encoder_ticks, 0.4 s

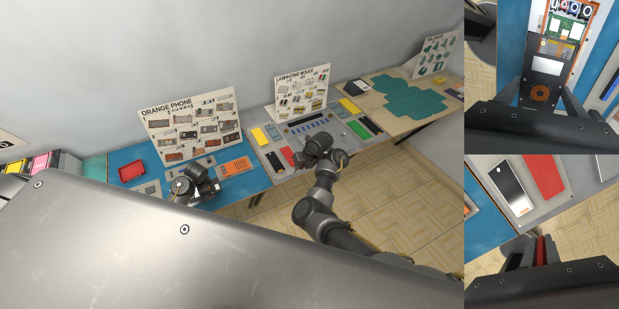R joints 26 -10 22 76 -68 -110 -150, 532 -211 141, 0 0 -100, 36 -93 0, 16. L joints -11 -1 -1 105 -18 -94 -33, 333 225 52, 0 1 -100, 79 61 0, 79. Torso joints 945. Base. Camera 115 18 841, 50 13 -86, 26 -97 0
2344,1931,2294,2915,1277,802,338,16,1920,2039,2032,3246,1841,974,1670,79,945,0,0,2048

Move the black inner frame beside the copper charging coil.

2344,1931,2294,2915,1277,802,338,0,2018,2042,1844,3150,1876,970,1824,69,945,0,0,2048
